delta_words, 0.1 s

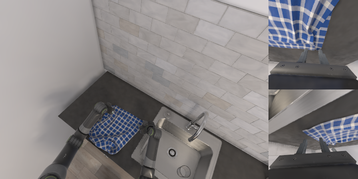R 113 1038 386, -35 73 58, -85 0 -52, 43. L -130 1033 502, 23 88 41, -87 0 49, 37. Camera 1267, 5 83 56, 100 -6 0

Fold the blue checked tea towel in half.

R right 0 L right 2 down 5 near 5 tipleft 1 open 6
